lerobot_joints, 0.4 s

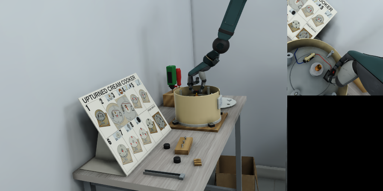R joints 79 35 122 -15 4, 175 -503 141, 4 -1 -100, 14 -99 1, 12, tips 15 29 124, 15 67 125, 7 45 63. Torso joints 720. Base. Camera 1490 23 499, -82 -52 -25, -51 86 -10
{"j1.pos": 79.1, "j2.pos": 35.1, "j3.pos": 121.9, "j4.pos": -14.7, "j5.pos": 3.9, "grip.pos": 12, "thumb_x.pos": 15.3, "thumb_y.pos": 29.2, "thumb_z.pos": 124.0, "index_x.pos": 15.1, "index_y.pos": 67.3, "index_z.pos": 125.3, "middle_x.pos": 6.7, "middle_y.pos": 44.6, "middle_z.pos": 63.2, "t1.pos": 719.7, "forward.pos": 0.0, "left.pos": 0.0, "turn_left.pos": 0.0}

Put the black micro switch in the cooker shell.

{"j1.pos": 79.0, "j2.pos": 37.2, "j3.pos": 121.5, "j4.pos": -16.5, "j5.pos": 3.9, "grip.pos": 0, "thumb_x.pos": 15.3, "thumb_y.pos": 29.6, "thumb_z.pos": 124.0, "index_x.pos": 15.1, "index_y.pos": 66.3, "index_z.pos": 125.3, "middle_x.pos": 6.7, "middle_y.pos": 44.7, "middle_z.pos": 63.2, "t1.pos": 719.7, "forward.pos": 0.0, "left.pos": 0.0, "turn_left.pos": 0.0}
